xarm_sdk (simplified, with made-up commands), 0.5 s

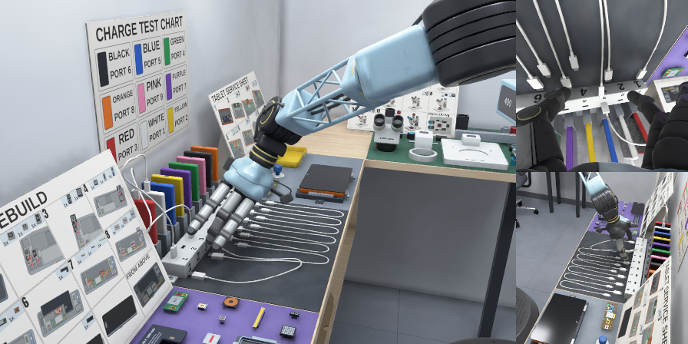R 793 77 58, 47 15 -87, 17 95 25, 101, tips 0 -68 176, 30 125 156, 0 56 178, -30 123 158. Base. Camera 640 1054 574, 7 -93 -36, -100 -8 1
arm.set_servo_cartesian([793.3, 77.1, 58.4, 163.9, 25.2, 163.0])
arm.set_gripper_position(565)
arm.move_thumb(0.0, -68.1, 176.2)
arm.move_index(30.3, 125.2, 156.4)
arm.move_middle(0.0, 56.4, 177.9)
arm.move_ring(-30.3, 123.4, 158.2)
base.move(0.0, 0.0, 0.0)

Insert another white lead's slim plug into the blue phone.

arm.set_servo_cartesian([793.6, 75.0, 58.9, 161.7, 25.0, 163.0])
arm.set_gripper_position(358)
arm.move_thumb(0.0, -51.1, 175.9)
arm.move_index(30.3, 125.2, 156.3)
arm.move_middle(0.0, 33.7, 177.9)
arm.move_ring(-30.3, 125.3, 156.9)
